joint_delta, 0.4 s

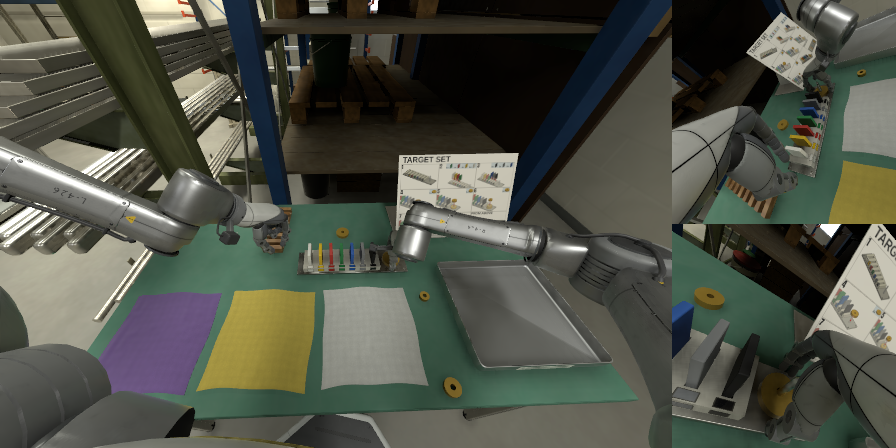R joints 64 42 -74 99 -146 72 -98, 628 -88 25, 3 1 -100, 100 -5 3, 68, tips 12 8 134, 26 92 135, 7 92 136, -10 44 70. L joints 117 84 -147 144 18 -28 86, 471 227 201, 0 -1 -100, -83 56 0, 7, tips 16 -34 134, 17 -68 135, 7 -47 80, -11 -43 71. Torso joints 731. Base. Head 10 44. Camera 136 15 634, 71 13 -70, 18 -98 0

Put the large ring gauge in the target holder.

R505503502505506505499499t501502500i500500500m500501499r500500501 L500500500500500500500499t500500500i500500500m500501499r500500500 B500500500 E500501
